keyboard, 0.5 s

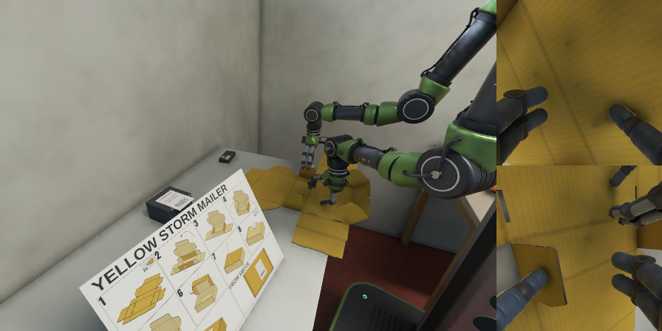R 261 497 903, -19 83 -52, -39 -55 -74, 60, tips 0 -39 145, 12 38 147, -12 38 147. L 277 545 762, -25 86 45, 43 52 -74, 57, tips 0 37 145, 12 -38 147, -12 -38 147. Base. Camera 582, 0 48 88, 100 0 0

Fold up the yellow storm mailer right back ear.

R> a15 f39 s31 i4 l2 x2 thumb 0 0 1 L> z10 thumb 0 2 0
